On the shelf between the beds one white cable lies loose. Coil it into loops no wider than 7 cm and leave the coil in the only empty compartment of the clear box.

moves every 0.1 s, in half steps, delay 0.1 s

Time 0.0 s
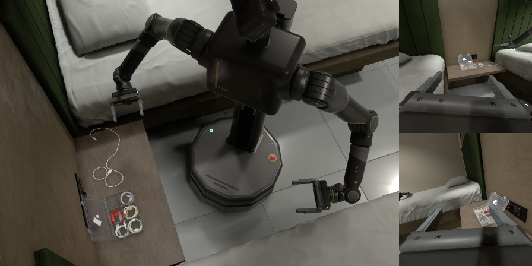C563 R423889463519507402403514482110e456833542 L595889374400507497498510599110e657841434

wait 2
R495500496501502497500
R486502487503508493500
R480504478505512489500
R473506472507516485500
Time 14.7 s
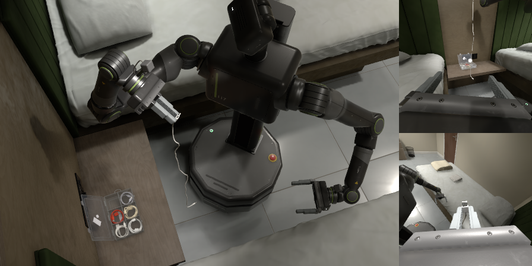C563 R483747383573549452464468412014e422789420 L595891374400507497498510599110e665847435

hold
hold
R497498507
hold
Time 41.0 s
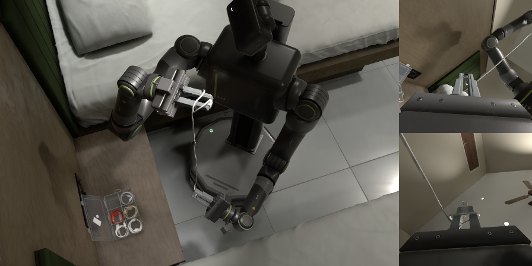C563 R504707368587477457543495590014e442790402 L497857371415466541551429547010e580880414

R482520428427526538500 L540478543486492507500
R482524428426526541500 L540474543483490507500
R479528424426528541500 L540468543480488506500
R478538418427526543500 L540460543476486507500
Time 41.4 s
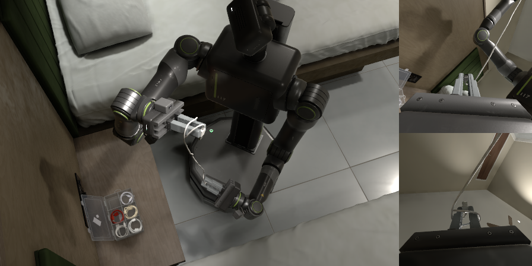C563 R500712351585478453551555566014e446793400 L505852380414467539551438560010e586881425

R475546415432526542500 L539452539467482506500
R477554421446522535500 L532444532451478500500
R479560432462518526500 L525438522435476494500
R485556450475512520500 L515442511424480489500
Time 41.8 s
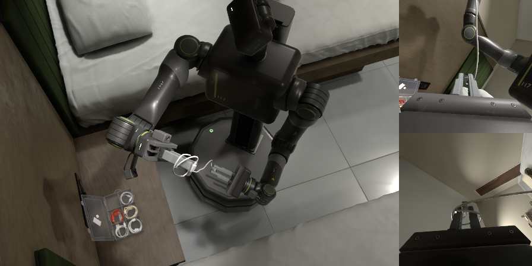C563 R495721335583479449540587529014e448796399 L512843387410475535543456579010e590882431

R489548466481510515500 L508448504419488485500
R491548477483508514500 L503450501418498484500
R491554480483508514500 L501446497417506485500
R490568478481510518500 L498430494418514491500
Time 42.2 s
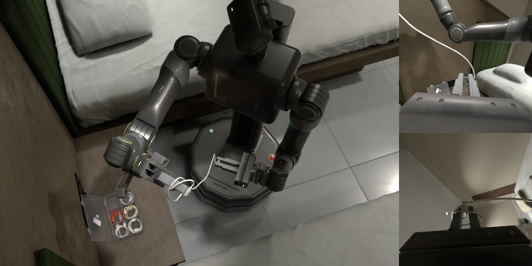C563 R492735325581481445528595509014e450805399 L514830388406509533534514593010e590879407

R489586476477512523500 L496412491423522497500
R490602478477512526500 L495396489432524503500
R492612481480512528500 L494386487442522511500
R494618487483510531500 L494382492451520514500
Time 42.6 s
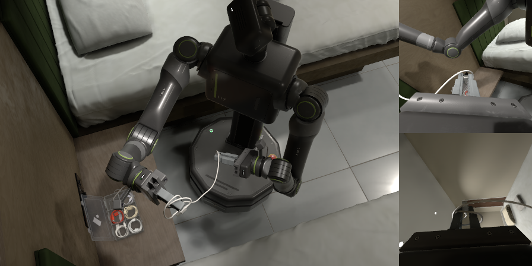C563 R489752320579485441514599494014e452815401 L514813386411528535545555570010e584866378

R496620491486508532500 L498380497457518515500
R498620497490506531500 L499378498463514513500
R499620503496504532500 L498378501467514513500
R503622508500498529500 L500380507472512512500
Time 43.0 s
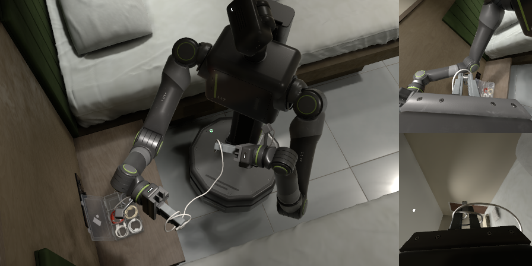C563 R488782317577499437487598482014e456833407 L513784383413532537546581538010e580831347

R505620514501494523500 L504382512474512511500
R509620520503492518500 L507382517474510511500
R512616528503490515500 L508384522476510511500
R515614536504490512500 L509386523478508510500
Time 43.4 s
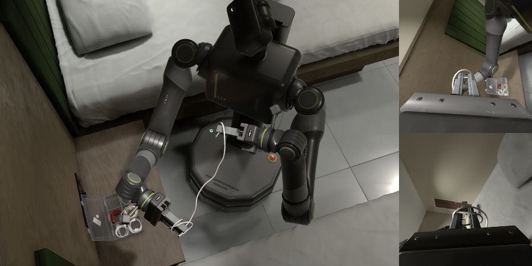C563 R489806319579511439473595482014e459842411 L514761385413533538542589519010e578809340

R518610544506492508500 L507388524480508509500
R523602557505492504500 L501396519486506507500
R521600568506494505500 L494402512491506508500
R517604581504494509500 L480406502498506511500
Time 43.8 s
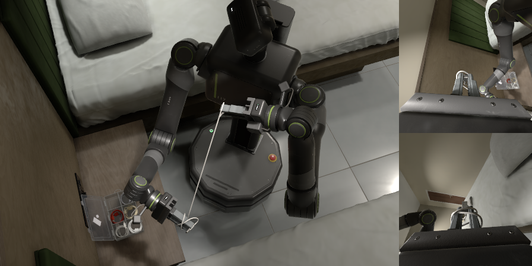C563 R495827329583516446470594482014e465855420 L515740388414536536540591505010e574784339

R499490496499500498500 L502512503500500500500
R490480468502504499500 L511516512
L510492500500502507500
hold
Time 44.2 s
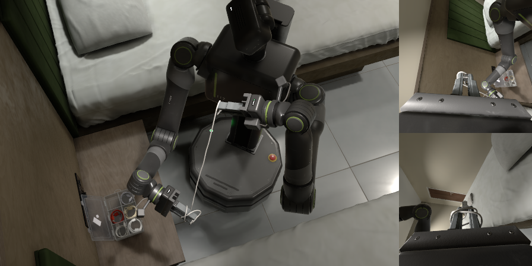C563 R496829335584517448470594482014e467858423 L513737387415538535542591504010e572781340

hold
hold
hold
L501494504
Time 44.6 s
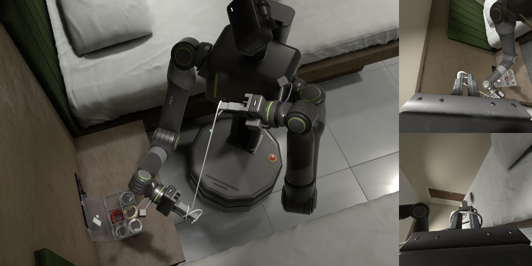C563 R497829335584516448471594482014e468859424 L514736387415539535543590504010e571780340

R494508499 L502494503504500502500
R490510500501502504500 L504492502514494495500
R484512499502504506500 L506492501525486490500
R479516498501504509500 L506494498535480483500
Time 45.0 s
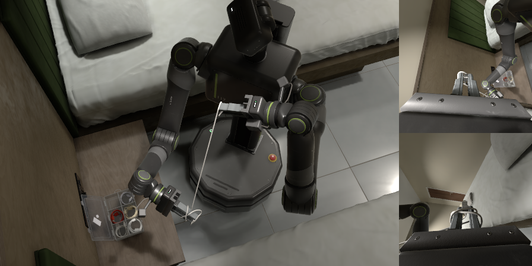C563 R496830335584517448470594482014e467859424 L514736386415540535545589509010e572780340

R476520500501504509500 L509494496542476480500
R474520501501506509500 L509494496544474479500
R476520500501506509500 L511494495544472479500
R474518498502504511500 L511494495545472481500
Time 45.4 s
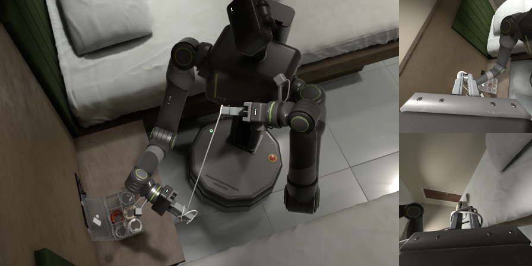C563 R492832336581522446465592484014e465859425 L515736384416544531554573542010e573778340

R476516500502504511500 L510496493545470481500
R476514500501506509500 L509496492546468478500
R474516501501504509500 L509496492544468479500
R474516501501504509500 L510496493545468481500
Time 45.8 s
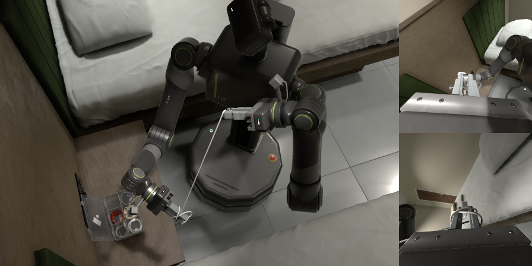C563 R487835336578528444458590486014e461858426 L518736381417549527549540578010e574775340

R474518501502506511500 L510496493545468484500
R474518501502506511500 L510494493545468484500
R474518501501504509500 L510494493540468484500
R477516499503504508500 L509492496533472487500
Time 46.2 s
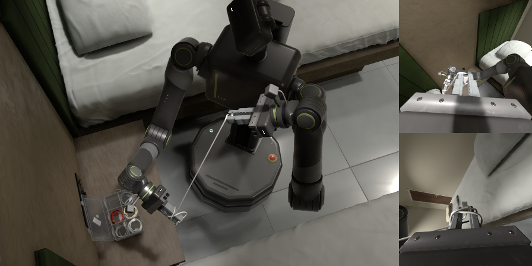C563 R483837336575533443452587488014e459858427 L519736379419553523531505595010e575773340

R480516499502504506500 L508492497526478492500
hold
hold
L505490504501500504500
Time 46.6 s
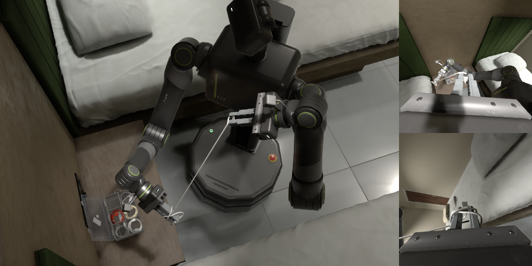C563 R481838336573535442450586488014e458858428 L520737378420556521518489598010e575772341

hold
L505490504504498502500
R492512498 L507490503516488499500
R491512497 L508490502531478496500
R488512496 L509492499543470492500
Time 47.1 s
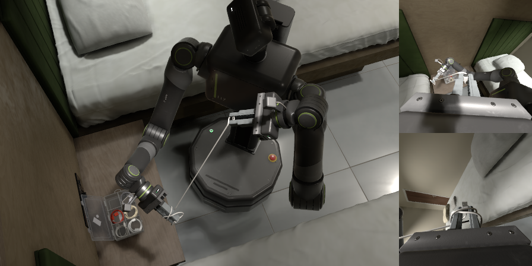C563 R481838336573535442450586488014e458858428 L520737377420556521513483598010e575772341

R488512496 L509492496553462488500
R489506495 L509494496556460486500
R489504495 L509494496557460487500
R491506497 L508496494557458487500
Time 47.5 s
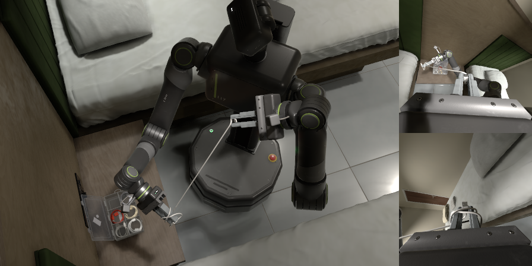C563 R479839336573536442450586489014e457858428 L521736376420556520486449585010e577772340

R491506497 L508496494556458486500
R493498497 L508500494557460485500
R493496497 L507502495553462485500
R494498499 L507502495545468488500
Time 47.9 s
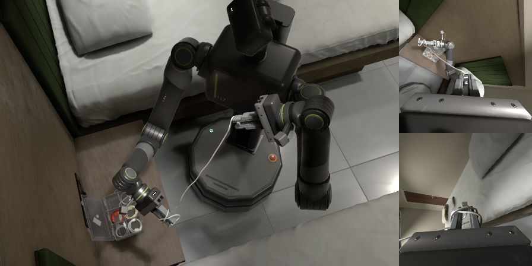C563 R477841335573536442449585489014e456857428 L523735374419556519455421542010e580771340

L503500498533476492500
L502500499517488496500
L501500502503496498500
hold
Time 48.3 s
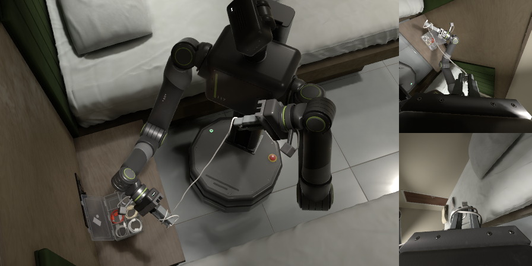C563 R477841334573536441449585489014e455857428 L524736373420557519446418519010e580771340

hold
hold
hold
R499498503 L498500504
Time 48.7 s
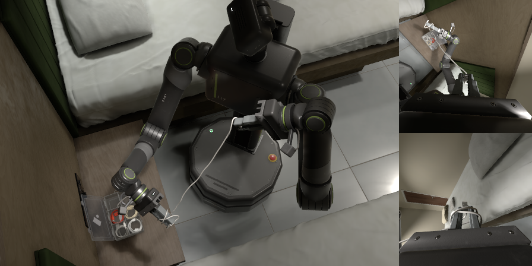C563 R477841334573536441449585489014e456857428 L524736373420557518446418519010e580771340

hold
hold
R499496503 L501498504
hold
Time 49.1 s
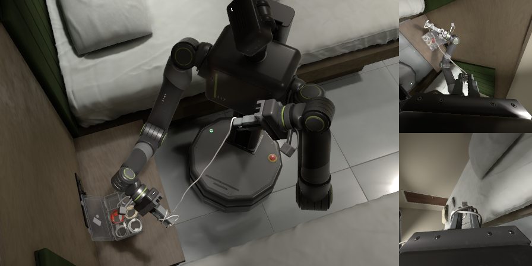C563 R476841334573536442449585489014e455857428 L523736373420557518446418519010e580771340

hold
hold
hold
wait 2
R507508524501496502500 L496490498483514504500
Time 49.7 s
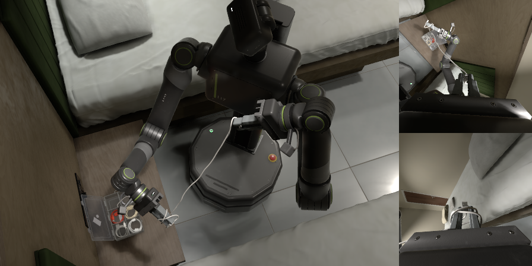C563 R476840335573536441449585489014e455857428 L523736374420557518446418519010e580771340

R515518550501492504500 L489480491464528508500
R523524579499488506500 L477472484449542511500
R530526600499482506500 L467466477441552514500
R535522614499478506500 L458468468444556517500
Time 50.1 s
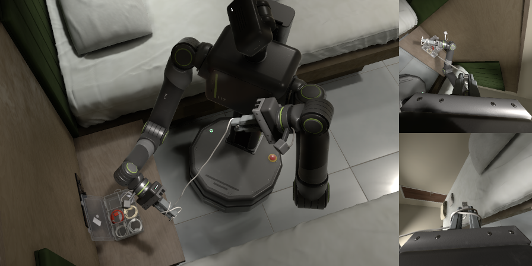C563 R479844344574538445447584487014e457862434 L521732371421558521457423547010e576769341

R537514620499478503500 L454474461449554518500
R537504618509482496500 L449482450455548519500
R536496611524488486500 L444490444459542521500
R531490598547500473500 L444496444466534521500
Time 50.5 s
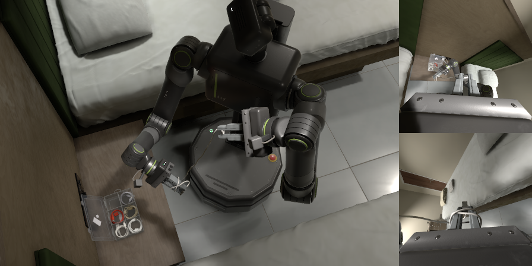C563 R487847369581540457449584481014e459870448 L510727362424557530493446584010e568766344

R526488584567510463500 L448498446473526521500
R523482576578514461500 L451502446479520519500
R522476570580514462500 L451508446481518518500
R524472559580514464500 L449514450483516517500
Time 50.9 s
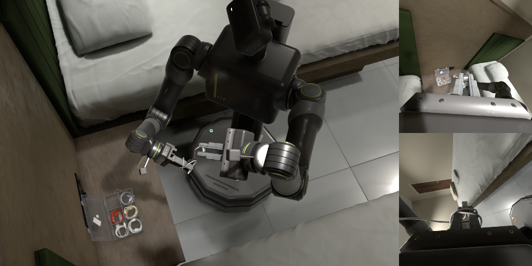C563 R494844390589535470475592531014e457873460 L497727348423553536521467592010e560765347

R526466548580514464500 L449520455484514516500
R523458533581512466500 L453528460484512516500
R518450522582510468500 L458538464486510515500
R512440506584508471500 L465550466489508512500
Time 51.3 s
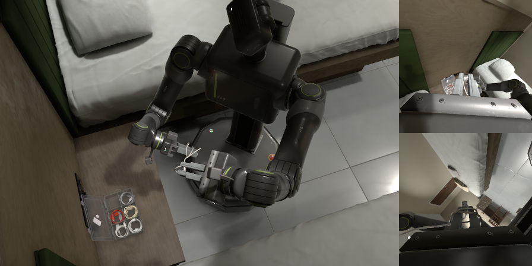C563 R498837399594527479499566575014e457874462 L487731339422548539533480592010e557765348

R508430497586506473500 L470562470490506510500
R505418489584502474500 L473576472495504506500
R503406486585498475500 L476586475501502504500
R500396486586492477500 L481598479503500505500
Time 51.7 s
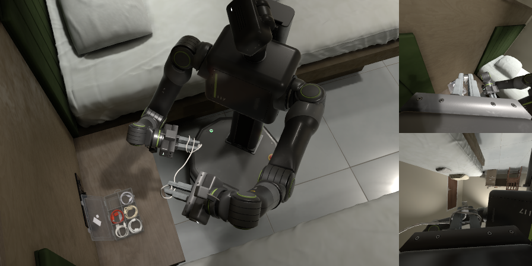C563 R499820398598515490510499599014e451866447 L478748331420545540539488591010e554779347

R500386486585486475500 L485606481505498504500
R502378489579484474500 L488612486507498503500
R503372493574484470500 L493616493506498501500
R502368499568486468500 L497616499506498501500
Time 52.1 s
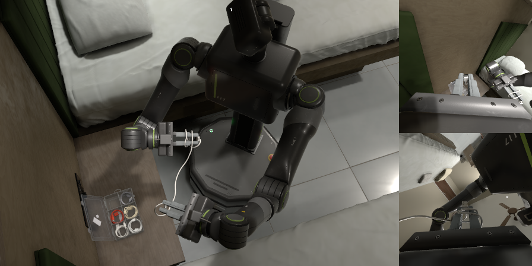C563 R499798395600501504497446584014e447857435 L474768327419542541539486591010e554795346

R498368501561490468500 L502616503507498500500
R498370504552498469500 L509618506508496502500
R497374507546504471500 L516618509509496503500
R495376511540508473500 L521614512516496509500
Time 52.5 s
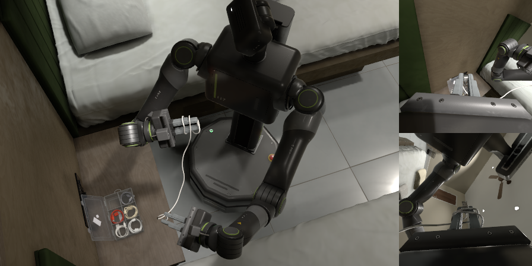C563 R498766395596473504474416547014e441844425 L475798327417538541536481591010e559824351

R495382511533510477500 L524608517525496515500
R496396508523512484500 L528598522543496526500
R495410503514514488500 L529584524558496538500
R496426498505514494500 L530570526568498543500
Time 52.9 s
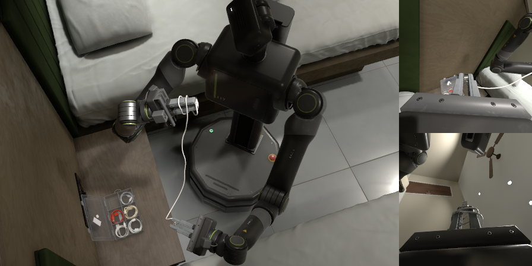C563 R497742396591461490465411530014e430829423 L480821331412514545538464585010e568848362

R495438489496518498500 L532558532570502544500
R490444468480528502500 L543552548546502546500
R489450449463540506500 L553548563518498544500
R491466438446546513500 L554530565492494535500
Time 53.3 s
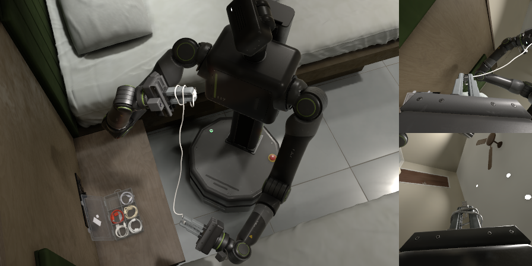C563 R495730393589459480469414539014e427820421 L486833337414470542552446567010e573862375

R490484436435550518500 L547512557477488526500
R490496436431550523500 L538502552470486520500
R489502442432548528500 L535496547469486519500
R490504446431548531500 L531492542468484517500
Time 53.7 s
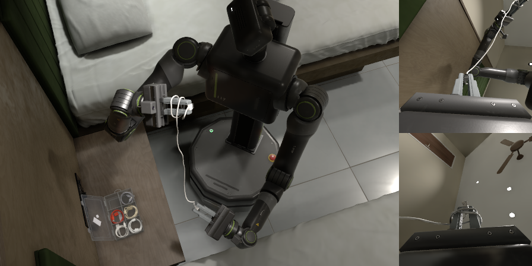C563 R493725379585458468500440580014e431817416 L497838350419457540555467577010e579872390

R491508448432548532500 L529490538470484516500
R491510448432546535500 L527488535470484516500
R490512446433546537500 L526486531470482516500
R489514445433546537500 L524486527469478514500
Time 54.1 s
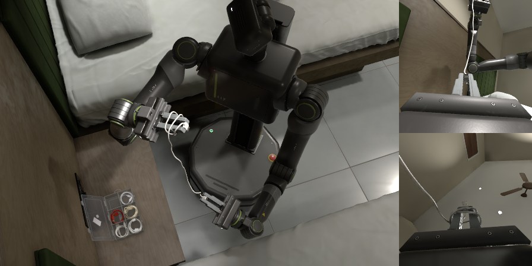C563 R490728365582460459544499590014e436817412 L503835359419456540546496589010e585877399

R487514443433544537500 L524484527469476514500
R486516441435544540500 L523480526467476513500
R485520440435546543500 L523478526465474512500
R482524432436546544500 L524474527457470512500
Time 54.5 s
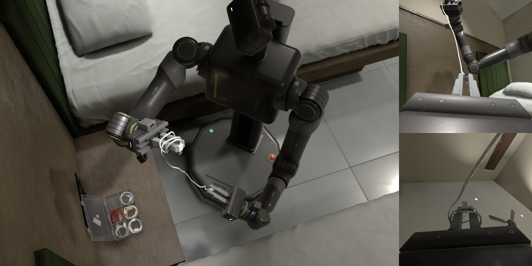C563 R486731352579461452562553558014e440819409 L508832364417457535528523593010e590879406

R482528428441546545500 L527470528449466511500
R480532426455540541500 L528466530439460506500
R480536429471532532500 L527464528431458502500
R485534443480524524500 L520464522425460493500
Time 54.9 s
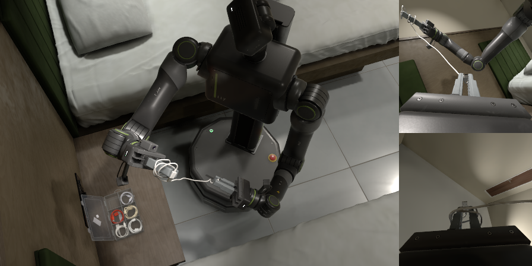C563 R482737337575464444552584516014e443819407 L513826369411464529504556583010e595880410

R488532455486518519500 L513466515422466486500
R491530465490516517500 L510468510420476480500
R492530471491514516500 L506468508420486475500
R495536475491514518500 L503464508419498471500
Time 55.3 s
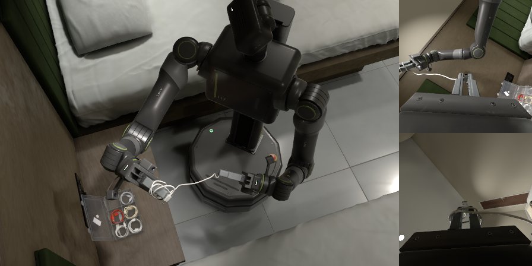C563 R480745326571469437539592498014e446819405 L516819373403487520495593537010e603878401

R496546476487516524500 L500454507421508470500
R496570473484520533500 L495432503426518471500
R496594473483524546500 L492410503434524475500
R498610480484522557500 L491392501449524482500
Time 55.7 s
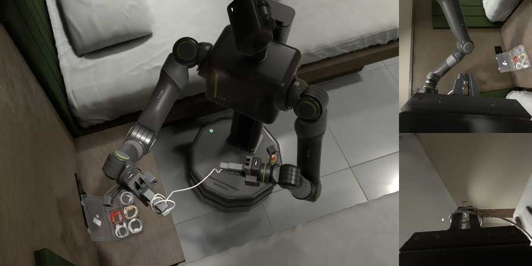C563 R479756319568475431520597485014e449824406 L517808373405521522516596477010e601861371

R501620487488518564500 L491382501462522490500
R503624498494508565500 L495378503472518498500
R506626508500498560500 L496378505477516501500
R511626524507486549500 L493378505482512503500
